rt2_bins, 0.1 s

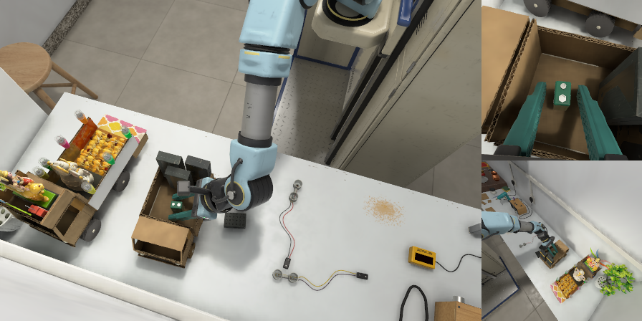R 803 -396 81, 14 -67 -73, -98 -21 1, 38. Camera 965 -191 816, -40 -12 -91, -30 95 1

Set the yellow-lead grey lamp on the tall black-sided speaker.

0 127 133 137 128 128 128 133
